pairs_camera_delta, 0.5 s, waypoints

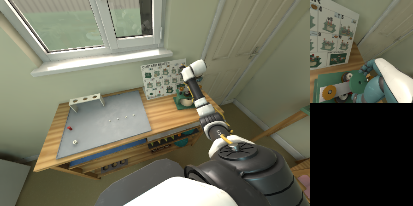R 280 -139 783, 0 66 75, 51 -64 57, 51, tips 16 12 124, 24 78 126, 6 78 125, -10 42 56, -22 42 51. Base. Head -25 48. Camera 1542, 0 -67 -75

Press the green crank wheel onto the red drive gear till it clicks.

position x=+0 y=+9 z=+10 rotation rx=+0.4 ry=-0.4 rz=-0.3 grip=-15 thumb thumb_x=+0 thumb_y=+22 thumb_z=-4 index index_x=-1 index_y=-11 index_z=-2 middle middle_x=+0 middle_y=-9 middle_z=-2 ring ring_x=-1 ring_y=+1 ring_z=-1 little little_x=+0 little_y=+0 little_z=+0 | base forward=+0 left=+0 turn_left=+0.0
